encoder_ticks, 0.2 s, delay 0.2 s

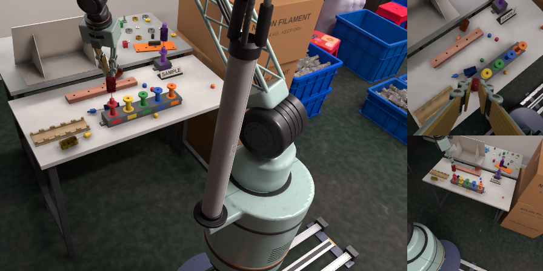R joints -16 37 114 -33 26 91, 762 134 1028, 19 -19 -96, -71 -71 0, 18. Torso joints 220. Base. Camera -435 635 1858, 56 -49 -67, -57 -81 11
1861,2466,3342,1678,2338,3078,18,220,0,0,2048

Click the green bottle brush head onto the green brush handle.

1923,2415,3399,1803,2311,2980,51,220,0,0,2048
